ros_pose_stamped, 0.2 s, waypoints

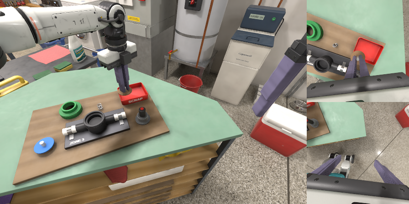R 356 -259 250, 0 0 -100, 0 -100 0, 128. L 595 154 92, -2 0 -100, 81 -58 -1, 11. Base. Camera 152 6 457, 71 5 -70, 7 -100 0
right_pose: {position: {x: 0.3564, y: -0.2594, z: 0.2503}, orientation: {x: 1.000, y: -0.001, z: 0.001, w: 0.001}}
right_gripper: {position: 0.1280}
left_pose: {position: {x: 0.5950, y: 0.1538, z: 0.0917}, orientation: {x: -0.889, y: -0.457, z: 0.008, w: 0.003}}
left_gripper: {position: 0.0106}
base: {forward: 0.0000, left: 0.0000, turn_left: 0.000}

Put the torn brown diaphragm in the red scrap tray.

right_pose: {position: {x: 0.3563, y: -0.2594, z: 0.2504}, orientation: {x: 1.000, y: -0.001, z: 0.000, w: 0.000}}
left_pose: {position: {x: 0.6185, y: 0.1418, z: 0.0800}, orientation: {x: -0.889, y: -0.457, z: 0.000, w: 0.001}}
left_gripper: {position: 0.0000}
base: {forward: -0.0002, left: 0.0000, turn_left: 0.000}
